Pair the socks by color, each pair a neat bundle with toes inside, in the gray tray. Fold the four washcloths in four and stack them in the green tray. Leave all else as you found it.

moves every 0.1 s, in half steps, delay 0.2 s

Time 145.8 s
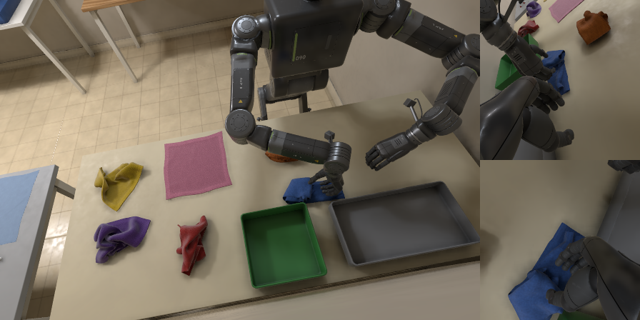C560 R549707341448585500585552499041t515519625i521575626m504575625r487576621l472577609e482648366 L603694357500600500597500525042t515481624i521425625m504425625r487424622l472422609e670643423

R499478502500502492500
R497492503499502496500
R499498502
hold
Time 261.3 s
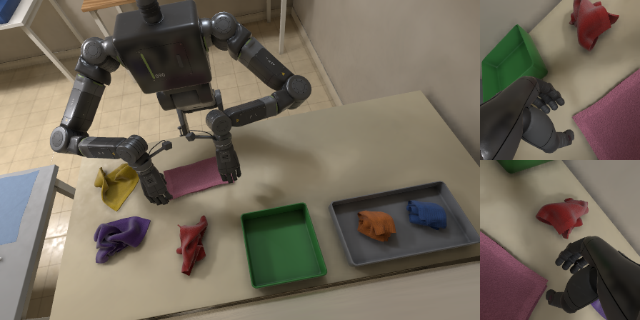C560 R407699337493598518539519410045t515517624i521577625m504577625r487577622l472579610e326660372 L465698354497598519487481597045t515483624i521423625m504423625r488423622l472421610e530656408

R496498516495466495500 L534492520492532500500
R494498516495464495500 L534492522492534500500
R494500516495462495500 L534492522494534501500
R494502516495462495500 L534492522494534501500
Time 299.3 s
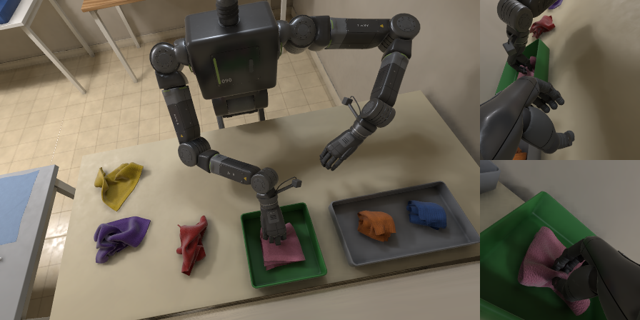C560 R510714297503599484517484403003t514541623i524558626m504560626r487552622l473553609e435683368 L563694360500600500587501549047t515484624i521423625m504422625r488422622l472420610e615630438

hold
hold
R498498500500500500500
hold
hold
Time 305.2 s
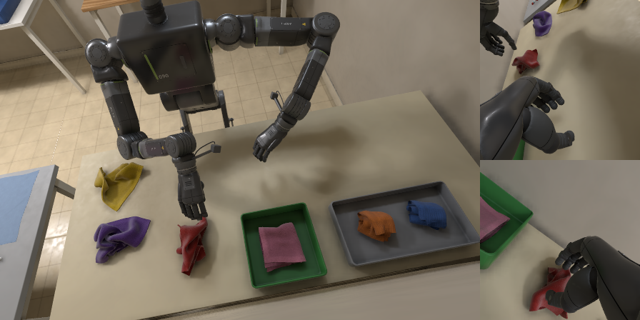C560 R447683314504598480515479403044t515517624i522577625m504577625r487577622l472579609e376676375 L502694372500600500588500548047t515484624i521423625m504422625r488422622l472420610e556630450

hold
hold
hold
hold
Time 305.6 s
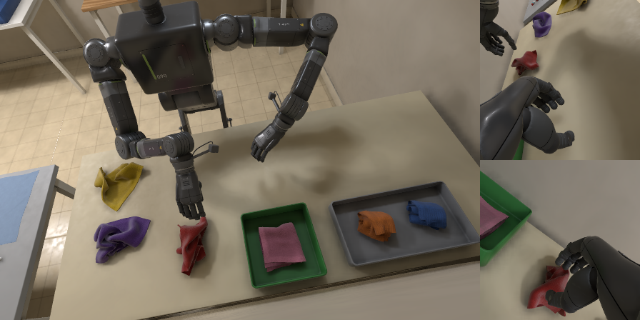C560 R447683314503598480516480403044t515517624i522577625m504577625r487577622l472579609e375676375 L502694372499600500588501548047t515484624i521423625m504422625r488422622l472420610e554630450

hold
hold
hold
R489504499498498500500t500502500r500499500l500499500 L498498500
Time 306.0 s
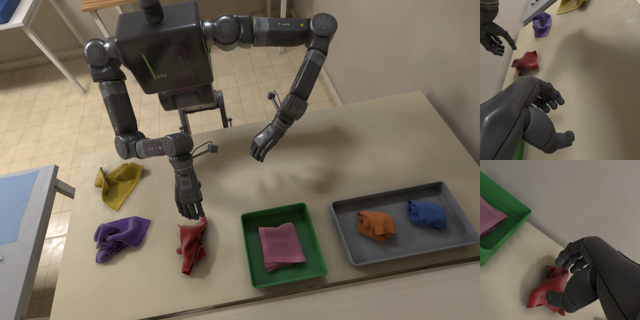C560 R445683314504598480515480403044t515517624i522577625m504577625r487577622l472579609e374677375 L501694372500600500588500548047t515484624i521423625m504422625r488422622l472420610e554630450

R478510495496498499500t500501500i499498500m500498500
R469518491493496498500
R465520490493496498500i500499500
R462522489493496498500
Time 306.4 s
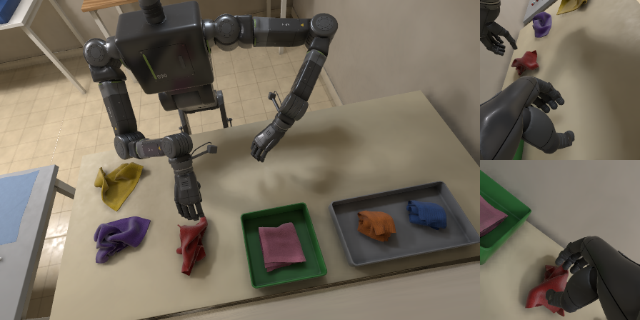C560 R444684313504598479516478404043t515519624i521576625m504577625r487576622l472578609e372678375 L501694372499600500588501548047t515484624i521423625m504422625r488422622l472420610e554630450

R462524489491494498500
R462526489489494499500
R465528492489494499500
R470528495491496498500
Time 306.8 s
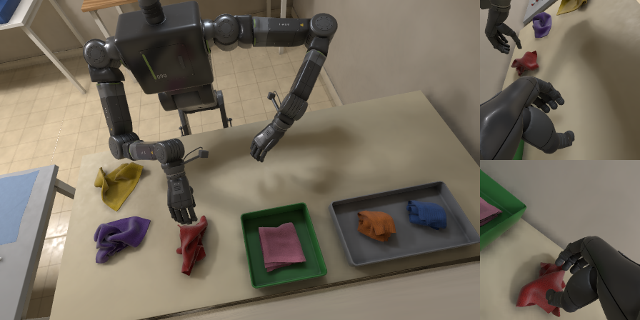C560 R437689311506596474519473406041t515518624i521575625m504575625r487576622l472578609e364681378 L501694372499600500588501548047t515484624i521423625m504422625r488422622l472420610e554630450

R474528496494496500500
R477530499496498499500
R479534499496498499500
R482534500495498497500
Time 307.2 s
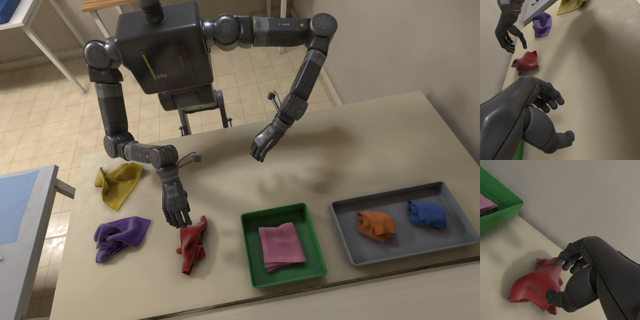C560 R432695309508595468522467408041t515518624i521575625m504575625r487576622l472578609e356684382 L501694372500600500588501548047t515484624i521423625m504422625r488422622l472420610e554630450

R482532500494498500500
R486528501496498499500e481506513
R490522500e485504508
R492512500498500499500e491502504
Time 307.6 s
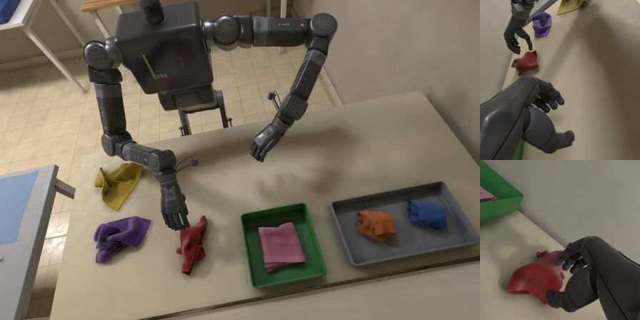C560 R428702309509593465523464410041t515518624i521575625m504575625r487576622l472578609e351687386 L501694372499600500588501548047t515484624i521423625m504422625r488422622l472420610e554630450

R496504501
hold
hold
hold
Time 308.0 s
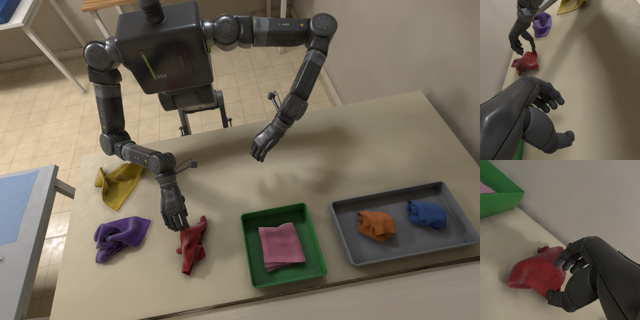C560 R427705309509593463523462410041t515518624i521575625m504575625r487576622l472578609e349687387 L501694372499600500588501548047t515484624i521423625m504422625r488422622l472420610e554630450

Re486480479
Re471460460
Re465446449
Re469444450
R498498500e476442452
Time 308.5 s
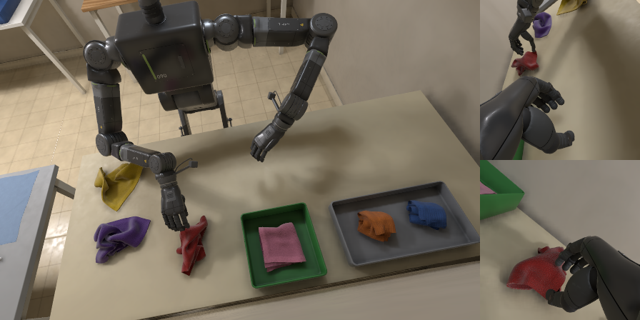C560 R427705309509593463523462410041t515518624i521575625m504575625r487576622l472578609e346684383 L501694372500600500588501548047t515484624i521423625m504422625r488422622l472420610e554630450

Re480440453
Re485438456
Re489436457
Re494436460
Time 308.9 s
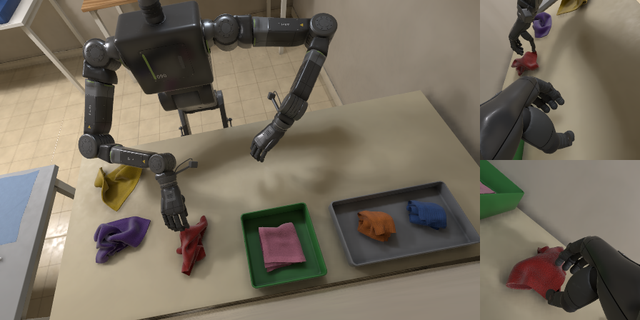C560 R427705309509593463523462410041t515518624i521575625m504575625r487576622l472578609e341672374 L501694372500600500588500548047t515484624i521423625m504422625r488422622l472420610e554630450

Re498454474
hold
hold
hold
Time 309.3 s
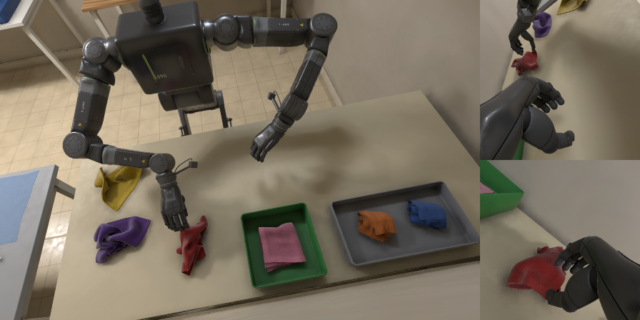C560 R427705309509593463523462410041t515518624i521575625m504575625r487576622l472578609e339661366 L501694372500600500588500548047t515484624i521423625m504422625r488422622l472420610e554630450

hold
R498504500
R498510499
R500516498
R499520496
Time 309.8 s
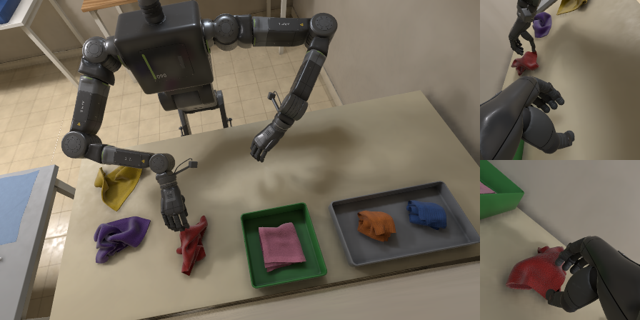C560 R427705309509593464523462410041t515518624i521575625m504575625r487576622l472578609e339660366 L501694372500600500588500548047t515484624i521423625m504422625r488422622l472420610e554630450

R499524496
R497526497
R497526497500500500500
R499526496
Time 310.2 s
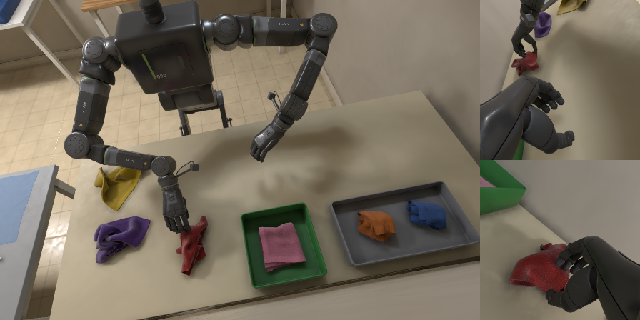C560 R427709308509593464523462410041t515518624i521575625m504575625r487576622l472578609e340662367 L501694372500600500588501548047t515484624i521423625m504422625r488422622l472420610e554630450

R499524496
R499520496
R499516496e506502499
R500514498
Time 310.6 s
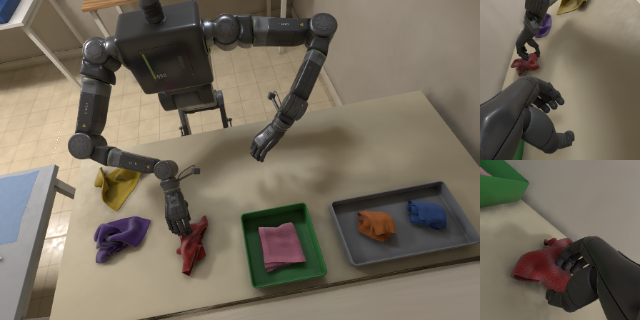C560 R427715307509593464523463410042t515518624i521575625m504575625r487576622l472578609e341665368 L501694372500600500588501548047t515484624i521423625m504422625r488422622l472420610e554630450

hold
Ri500500501
hold
hold
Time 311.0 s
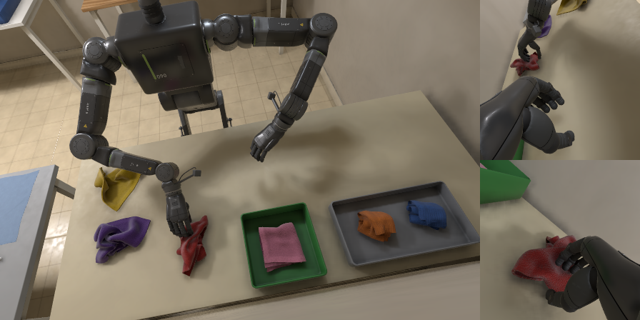C560 R427717306509593463523462410042t515518624i521575625m504575625r487576622l472578609e342665368 L501694372500600500588501548047t515484624i521423625m504422625r488422622l472420610e554630450

Ri500499500
Rt500505500i500493499m500495500r500494500l500495500
Rt500510500m500489500r500489500l500490500
Rt500505500i500494500m500493500r500494500l500491500
R496504501t500504500i500495500m500495500r501495499
Rt500503500i500495500m500497500
